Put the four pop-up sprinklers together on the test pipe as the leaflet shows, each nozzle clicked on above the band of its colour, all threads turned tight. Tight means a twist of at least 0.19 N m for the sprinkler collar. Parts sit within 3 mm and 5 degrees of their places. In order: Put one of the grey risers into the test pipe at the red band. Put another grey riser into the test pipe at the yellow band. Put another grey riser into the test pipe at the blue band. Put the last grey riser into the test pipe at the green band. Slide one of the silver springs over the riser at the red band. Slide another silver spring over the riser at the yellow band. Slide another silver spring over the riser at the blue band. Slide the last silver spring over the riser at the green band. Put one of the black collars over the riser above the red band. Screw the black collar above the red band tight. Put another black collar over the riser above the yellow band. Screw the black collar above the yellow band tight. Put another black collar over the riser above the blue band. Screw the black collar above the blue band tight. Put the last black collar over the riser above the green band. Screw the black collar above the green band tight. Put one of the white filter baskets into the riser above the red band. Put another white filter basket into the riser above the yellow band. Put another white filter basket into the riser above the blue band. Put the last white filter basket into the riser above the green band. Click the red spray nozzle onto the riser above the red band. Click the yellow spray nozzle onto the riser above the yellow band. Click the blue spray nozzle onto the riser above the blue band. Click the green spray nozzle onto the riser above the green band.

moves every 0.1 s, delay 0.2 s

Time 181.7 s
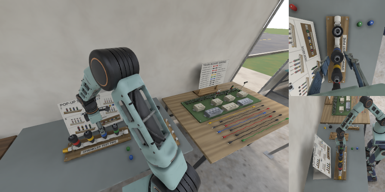C538 R426646348500600500574500432059e484521311

R500501499500447500500e508503511
R501501500500447500500
R500500500500446500500
R500500500500447500500
R500500500501446500500
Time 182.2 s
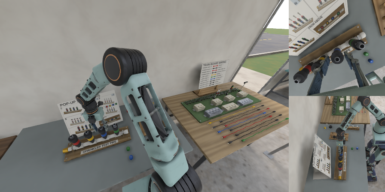C538 R426646348500600500596500527059e490523318

R500500500500458500500
R500500500500480500500
hold
R500500500500500500500
hold
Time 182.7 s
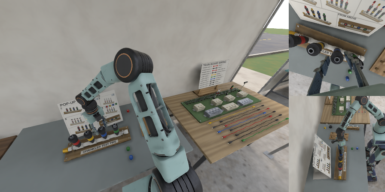C538 R426646348500600500557500582059e493525322

hold
R500500500500500500477
hold
hold
hold
hold
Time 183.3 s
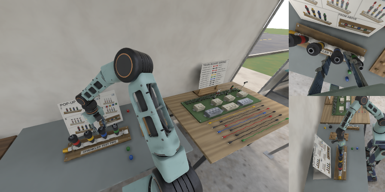C538 R426646348500600500556500583046e493525322

hold
R500500500500512500500
R500500500500533500500
R500500499500548500500
R500500499500552500500
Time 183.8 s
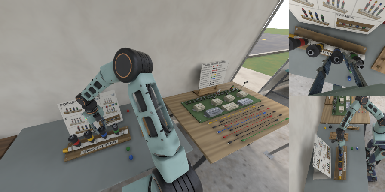C538 R426646348500600500574500567046e492524320

R499500499499551500500
R499500499499551501500e489496486
R499500499500552501500
R498500499500552501500
R498500499500552501500
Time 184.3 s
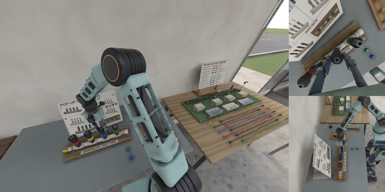C538 R426646349501600500597499475046e486522313

R498500499500552501500
R498500499500553501500
R497500500500552501500
R497500500499552501500
R497500500500552501500
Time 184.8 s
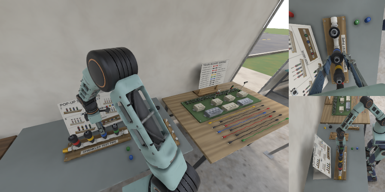C538 R426647348501600500531500405046e481521307

R497500500500551501500
R497500501499551501500
R497500501499552501500e487502487
R497500501499552501500
R497500502499552501500
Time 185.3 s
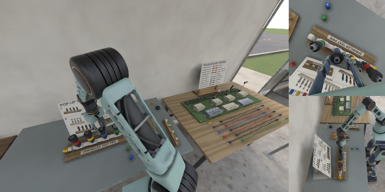C538 R426647348501600500437501422046e475521300

R497500502499551501500
R497500502499551501500
R498500502500553501500
R498500502500553501500
R498500502500552501500
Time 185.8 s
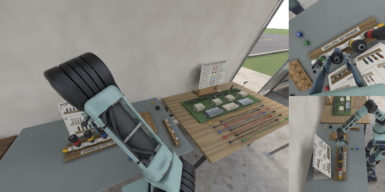C538 R426647348501600500401501510046e469523293

R499501502500551501500
R499501502500553501500
R499501502500553500500
R499501502500552500500e487508485
R499501502500552500500
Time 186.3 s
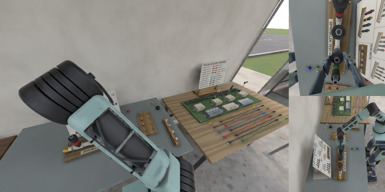C538 R426647348500600499455501589046e464525287

R499501501500552500500
R500501501500551500500
R501501501498550499500
R501501500499545499500
R500501500500538500500
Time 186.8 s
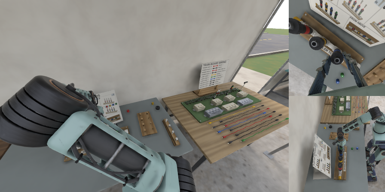C538 R426647348500600500547500588047e458530281

R500501500499528500500
hold
hold
R500500499500502500500
hold
